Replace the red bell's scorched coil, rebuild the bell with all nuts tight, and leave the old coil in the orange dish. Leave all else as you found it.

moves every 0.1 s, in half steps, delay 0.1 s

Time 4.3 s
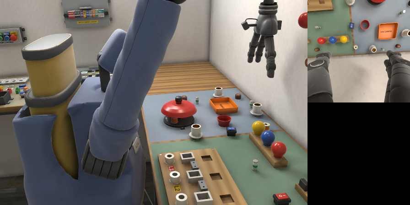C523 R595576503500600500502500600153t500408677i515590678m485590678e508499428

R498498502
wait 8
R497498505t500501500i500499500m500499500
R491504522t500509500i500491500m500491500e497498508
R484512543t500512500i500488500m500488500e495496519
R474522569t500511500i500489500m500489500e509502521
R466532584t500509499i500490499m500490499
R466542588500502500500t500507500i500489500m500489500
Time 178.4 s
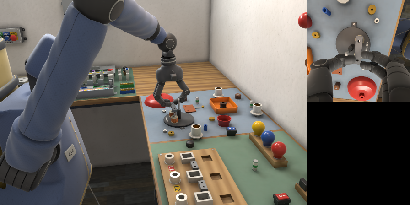C523 R514624530505600497401505487011t500481659i515514660m485514659e465508430

R498508502
R498508502
R498510502
R498510502
R498508502
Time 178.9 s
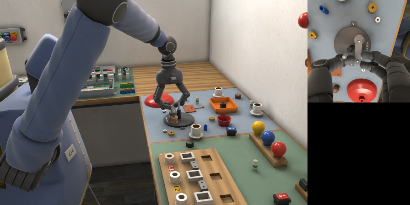C523 R514627530505600497401504487011t500481659i515514660m485514659e467510430

R498508502
R498508500
R498508500t500518487m500488494
R498508502
R498508502
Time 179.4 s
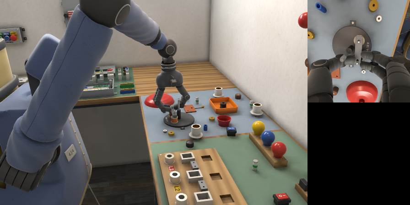C523 R513630530505600497401505487011t500481659i515514660m485514659e469511430

R498506502
hold
R498502500
R498502500
hold
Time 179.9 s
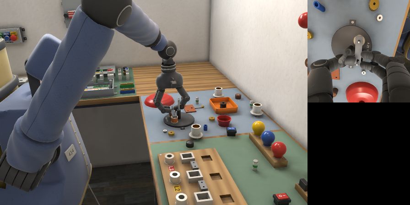C523 R513631530505600497401505487011t500481658i515514660m485514660e470511430

R498498502
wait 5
Rt500517489i500487493
Rt500509495i500494497m500494498
R498496500t500499500i500500501m500500501
Rt500498500i500502500m500502500
R498494502t500497500i500503500m500503500
R498490502t500496500i500505500m500505500
R498482502t500496500i500506500m500506500
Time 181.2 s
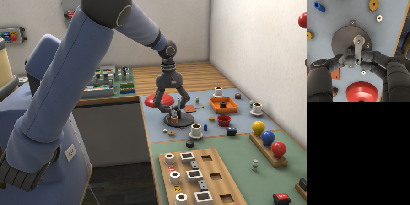C523 R513630530505600497401505487013t500480658i515515660m485515660e470511430

R498464502t500498500i500505500
R498444502
R497422505
R494412513498502502500m500501500e454472515
R484432543501502506500e471482537
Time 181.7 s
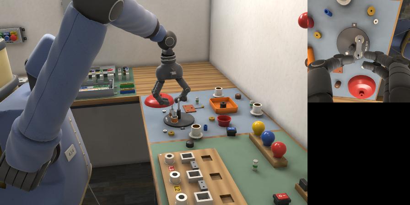C523 R513619530505600497401505487023t500476658i515521660m485521660e464508430

R470468573501502510500
R466500588502500512500
R467522582502500512500
R477556552
R489582520503502504500
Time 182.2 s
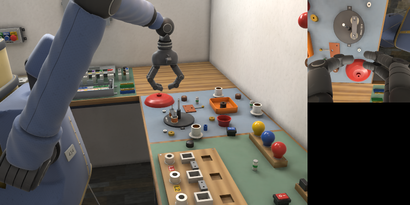C523 R507612547497600498401496488023t500476659i515521660m485522660e464508442

R496584503e556536494
R498570500502500500500
R496548501
R496532501
R500518500
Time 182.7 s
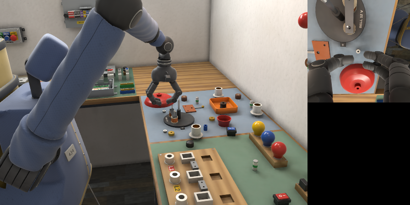C523 R505631549495600499401495489023t500476659i515521660m485522660e476515444

hold
R498502502
hold
hold
hold
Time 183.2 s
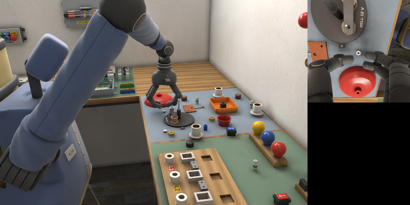C523 R505634549495600499401495489023t500476659i515521660m485522660e478517443

hold
R498504502
R498512502
R496520503
R496524501
R498518502
R500510502
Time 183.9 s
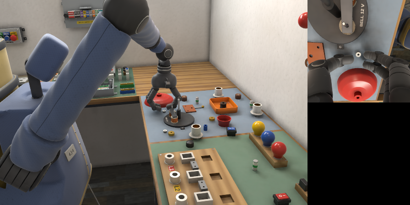C523 R505638549495600499401495489023t500476659i515521660m485522660e480519444

R498504502
hold
hold
Rt500505500i500496500m500496500
Ri500495500m500495500
Rt500505500i500495500m500495500
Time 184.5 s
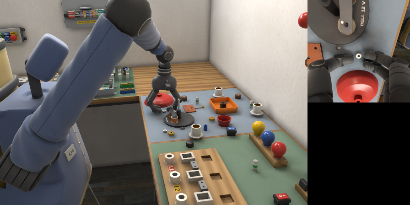C523 R505640549495600499401495489022t500477659i515521660m485521660e481519444

Rt500504500i500495500m500495500
Ri500495500m500495500
Rt500503500i500495500m500495500
Rt500503500i500495500m500495500
Rt500499500i500499500m500495500
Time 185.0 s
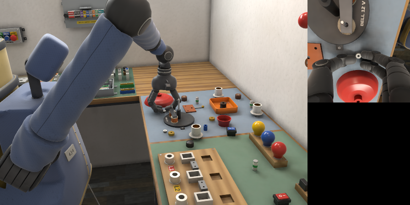C523 R505640549495600499401495489008t500483659i515514660m485514660e481519444

Rm500495500
Rt500501499i500498499m500500499
Rt500503499m500501499
Ri500497499m500501499
Rt500503499
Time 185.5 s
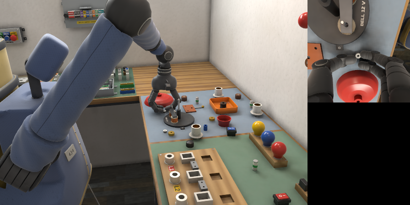C523 R505640549495600499401495489006t500483659i515512661m485510660e481519444

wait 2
R498496500
R498492500
R498484502
R498474502
R498458502
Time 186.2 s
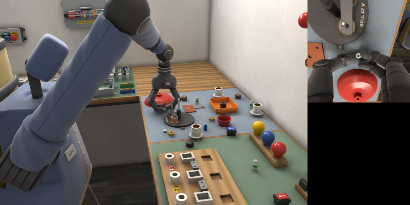C523 R505637549495600499401495489005t500484659i515513661m485510659e480519444

R500442500e465474499
R503428492e456468492
R507422481
R521436461
R528462443500498500500
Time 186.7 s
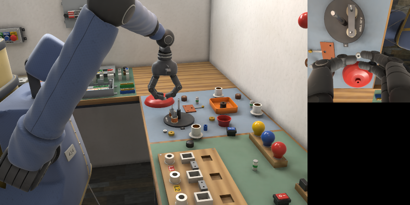C523 R507621546496600500401496489005t500484659i515513661m485510659e471512441

R530486439
R525502450500500498500
R514514472500500498500
R504518487
R500514498
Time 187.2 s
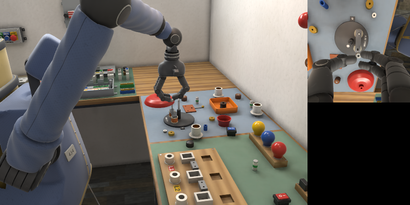C523 R513620533496600500401496488005t500484659i515513661m485510659e469511430

hold
R498500502
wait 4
R498500502502500502500
R498502500505500503500
R500502500
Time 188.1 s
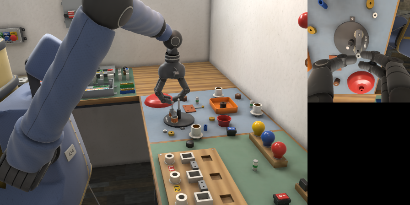C523 R513621533496600501401496488005t500484659i515513661m485510659e471512429

R500502500
R498502502500502500500
R498504502
R498504502500500500500
hold
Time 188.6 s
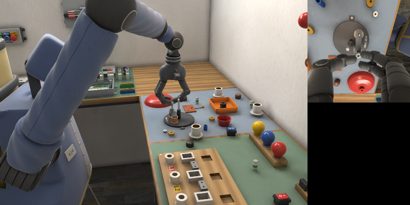C523 R513623533495600502401495488005t500484659i515513661m485510659e473513428

R498504502
R498506502
R498508500
R498508500
R498508502e502502502
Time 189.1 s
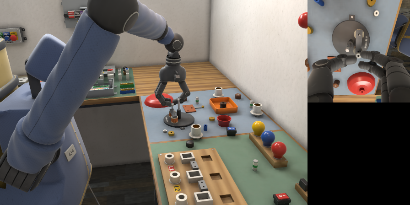C523 R513624533494600502401495488005t500484659i515513661m485510659e474514428

R498508502
R496506503
R498506502
R498508502
R498508502
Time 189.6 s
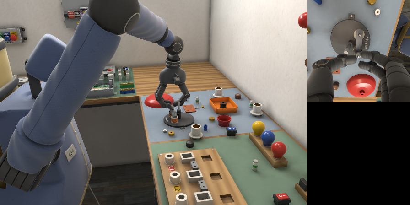C523 R513627533494600502401495488005t500484659i515513661m485510659e474515428

R498506500
R498504500
hold
R498504502
hold
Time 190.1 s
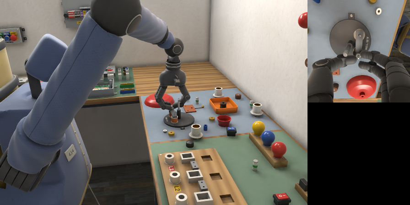C523 R513629533495600502401495488005t500484659i515513661m485510659e475515428

R498498502
hold
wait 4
Rt500502499
R496496503t500501500i500499499
Rt500499500i500501500m500501500
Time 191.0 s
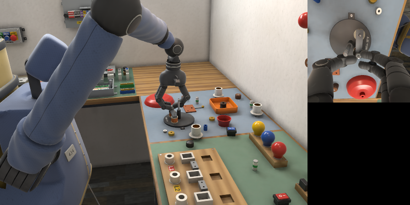C523 R513629533494600502401495488005t500484659i515513661m485510659e475515428

R498494502t500498500i500502500m500502500
R498490500t500496499i500504500m500504500
R498482500t500492500i500509500m500510501
R498462502t500494500m500510501
R498442500t500497500
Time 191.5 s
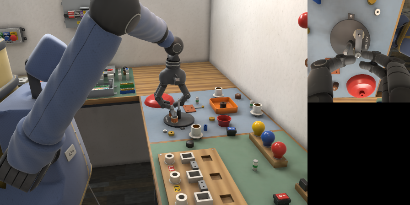C523 R513627533494600502401495488013t500480659i515516661m485514659e474515427

R493426483
R486424460
R478448430498500500500i500500499e448474447
R471480409496500499500e453482430
R469502399496500499500e462494421
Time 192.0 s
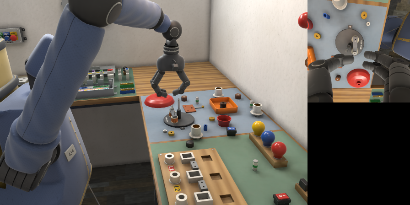C523 R511611524495600502401495488023t500477659i515522661m485521660e463508420

R470516405496500499500e473502423
R478548432496500501500e500514441
R486576462
R494584485
R497572496
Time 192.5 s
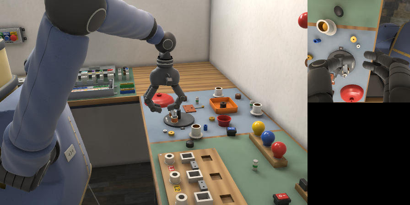C523 R505620504496600500401496488023t500477659i515522660m485521660e460510402

R496552501
R496534503e518512501
R498518502
R498508502
hold
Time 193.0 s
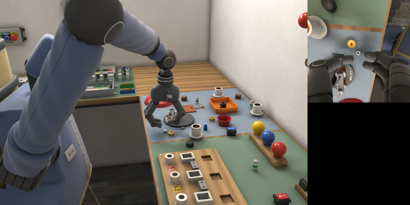C523 R504633503495600499401495488023t500477659i515522660m485521660e467515402

hold
hold
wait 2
R498504502
R499512504500500498500
R499520504
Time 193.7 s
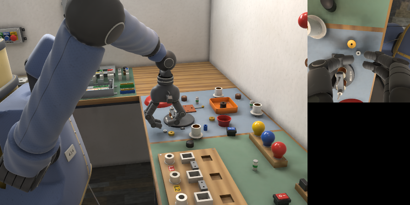C523 R504634503495600500401495488023t500477659i515522660m485521660e468515402

R499524504
R498518502
R498510500
hold
R498500500
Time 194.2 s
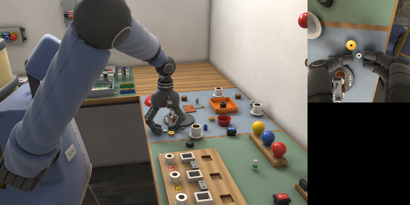C523 R505639503496600500401496488023t500477659i515522660m485521660e471517402

Rt500504500i500496500m500495500
Rt500505500i500495500
R498498502t500505500m500495500
Rt500504500i500495500m500495500
Rt500503500i500495500m500495500
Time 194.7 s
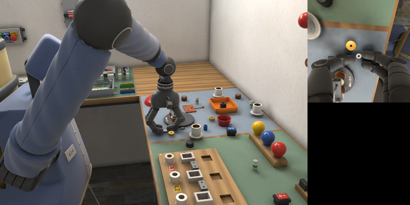C523 R504640503496600500401496488013t500482659i515517660m485517660e471517402

Rt500503500i500495500m500495500
Rt500504500i500495500m500494500
Rt500499500i500499500m500495500
Rt500500499m500499499
Rt500501498i500498499m500500499
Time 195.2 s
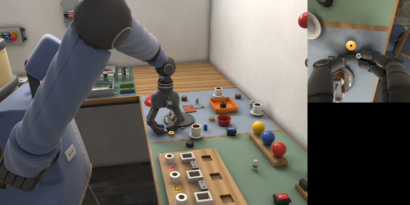C523 R504639503496600500401496488005t500484659i515513661m485509660e471517402

hold
Rt500503499m500499500
hold
hold
R498496502i500497499
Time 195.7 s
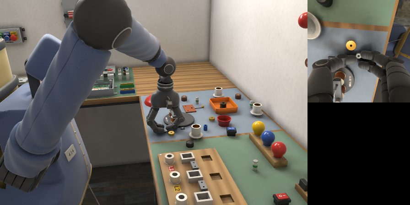C523 R504639503496600500401496488005t500484658i515513660m485509660e471517402

R498492502
R498480502
R498468502
R499448504e470478502
R501430508
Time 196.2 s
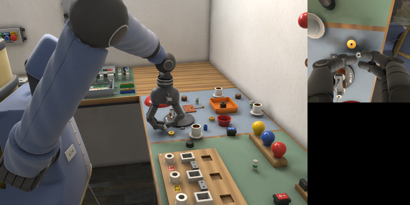C523 R504635503496600500401496488004t500484659i515513661m485509660e469516402

R509420521500506500500
R519426534500514500500
R532450552500524500500
R537476563500532500500e524502557
R537496559500532500500e531510550
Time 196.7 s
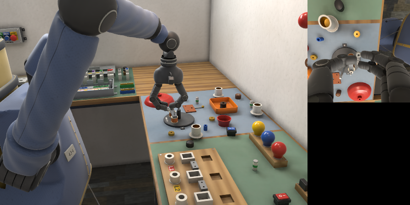C523 R510618512496600501400496501004t500484659i515513661m485509660e464511408

R527504545502526500500e529512534
R516512528e525514517
R506518515502504498500
R501516508
R499508504
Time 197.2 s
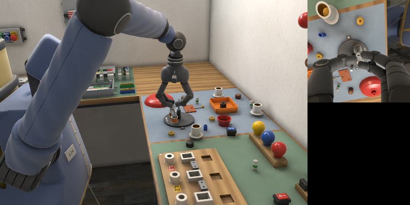C523 R515621520496600502401496516004t500484659i515513661m485509660e470513416

hold
hold
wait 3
Rt500501500i500496498
R498500500
R500502498
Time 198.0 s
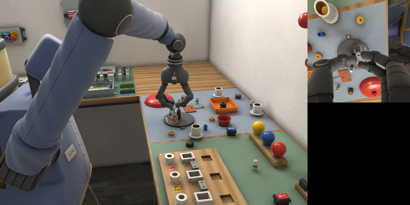C523 R515622520496600502401496516004t500484659i515513661m485509660e471514416

R500502500
R498502502
R496502503
R498502502
R498502500
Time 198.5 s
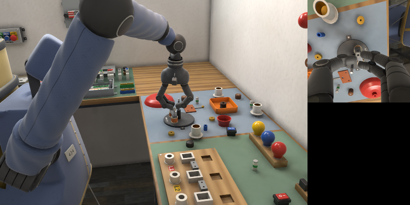C523 R515623520496600502401496516005t500484659i515513660m485509660e471514416

R498504500
R498506502
R498508502
R498508502
R498508500
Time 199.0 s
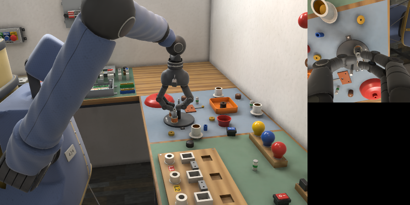C523 R515624520496600502401496516005t500484659i515513660m485509660e472515416

R498498502
hold
hold
R498498500
hold
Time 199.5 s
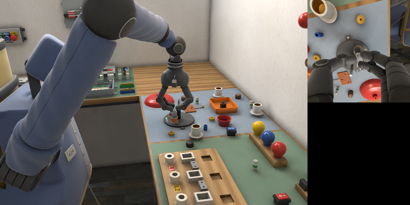C523 R515625520496600502401496516005t500484659i515512660m485509660e473515416

hold
hold
R498502502
R498508502
R500510502500500502500
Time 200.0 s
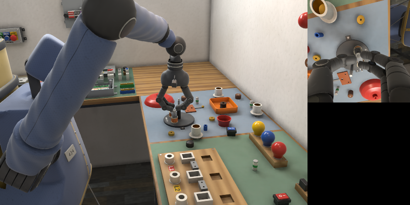C523 R515625520496600502401496516005t500484659i515512660m485509660e473515416

R500510502
R498508500
R498508500
R498506502
R498506502
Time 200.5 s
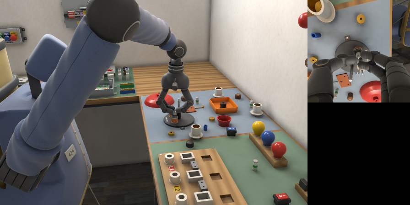C523 R515628520496600503401495516004t500484659i515513660m485509660e475517415

hold
R498502502
hold
hold
hold
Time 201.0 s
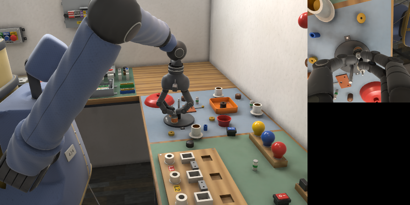C523 R516629520496600503401495516005t500484659i515513660m485509660e476517416

Rt500501499i500499499
R498498500t500501500i500499500
Rt500498500i500501500m500502500
R498496502t500497500i500503500m500503500
R498490502t500495500i500505500m500505500
R498482502t500493500i500508500m500510500
R498462502t500495499m500510500
R498442502m500508500
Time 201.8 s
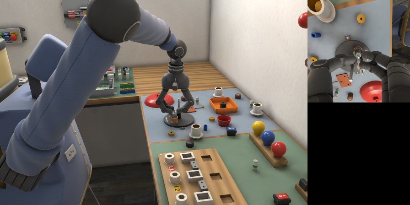C523 R516627520495600503401495516014t500479659i515517660m485513660e475517415

R499420504e455468511
R504412514t500499500i500503500m500504500e451462525
R518432544498492498500t500490501i500511500m500511500
R535466574497484496500t500488500i500513500m500513500
R546492592497480496500
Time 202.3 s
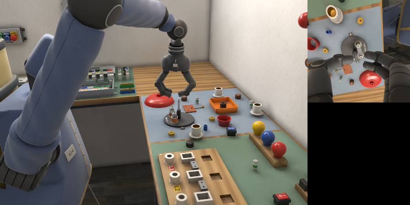C523 R517609524496600503401496514027t500474659i515524660m485524660e465509422

R548498594497480496500t500495500
R546500592499480496500
R543502591499480496500e505512606
R541516585499482496500e508518598
R533534576499484496500
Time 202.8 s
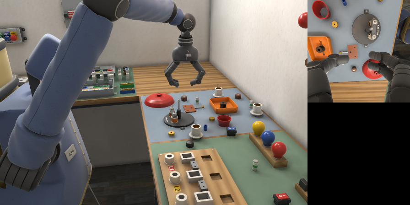C523 R530608547498600500400497496048t500464659i515534660m485534660e467510451

R520566544
R506588515
R500586498502500498500
R498570498
R496550501
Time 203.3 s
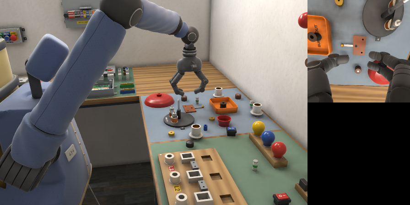C523 R535625557499600499401499489048t500464659i515535660m485534660e476518461

R496534501
R498516500
R498506500
R498502500
hold
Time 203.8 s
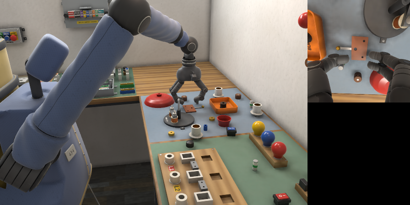C523 R535634558499600499401499489048t500464659i515535660m485534660e481521459

hold
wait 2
R498500500
R500504498502500498500
R500508498
R498508498
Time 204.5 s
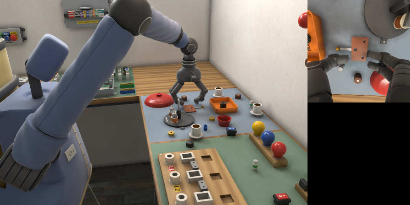C523 R535635557500600500401500489048t500464659i515535660m485534660e481522459

R496508501
R498508500
R498510500e503504506
R500510502
R498508502
